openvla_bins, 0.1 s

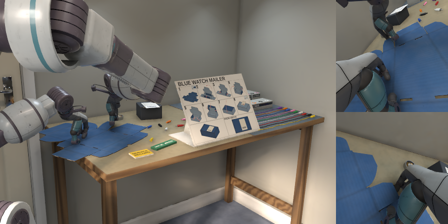R -275 68 1792, 1 100 4, -9 -4 99, 26, tips 24 26 133, 25 90 135, 9 54 93. L -391 131 1610, 0 96 27, -17 27 -95, 23, tips 24 -28 132, 25 -89 133, 8 -54 91. Base. Camera 557, 1 -96 -26

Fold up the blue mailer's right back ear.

124 123 119 128 128 128 56 128 128 128 128 128 128 128 128 128 128 128 128 128 128 128 56 128 128 128 128 128 128 128 128 128 128 128 128
